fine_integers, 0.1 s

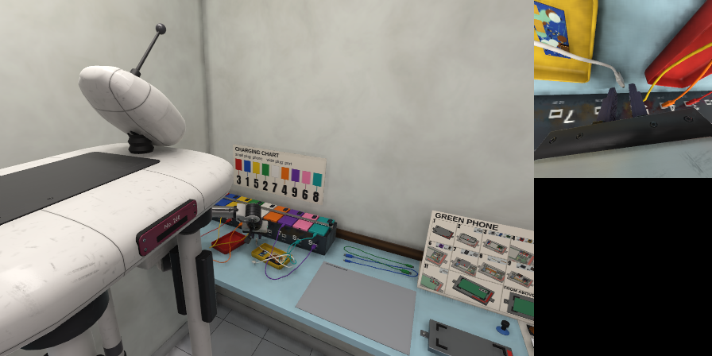R 772 -39 35, 54 15 -83, -24 97 1, 22. Base. Camera -324 -475 752, 89 31 -34, 34 -94 2
77234,-3867,3547,-3038,25315,1139,2191,0,0,0

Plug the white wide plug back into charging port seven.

76978,-4305,4290,-3025,26139,2178,2191,17,-1,-3
